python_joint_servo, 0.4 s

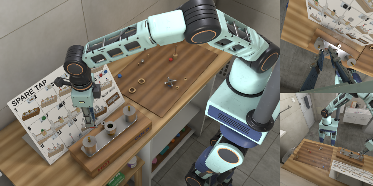R joints -71 45 -32 79 25 63 -1, 394 453 222, 0 -1 -100, 60 -80 1, 22. Torso joints 445. Base. Camera -144 858 1126, 40 -51 -76, -79 -61 -1
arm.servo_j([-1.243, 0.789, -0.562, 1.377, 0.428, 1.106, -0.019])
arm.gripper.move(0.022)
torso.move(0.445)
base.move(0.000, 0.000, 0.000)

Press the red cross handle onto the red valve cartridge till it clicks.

arm.servo_j([-1.247, 0.857, -0.531, 1.296, 0.440, 1.107, 0.023])
arm.gripper.move(0.011)
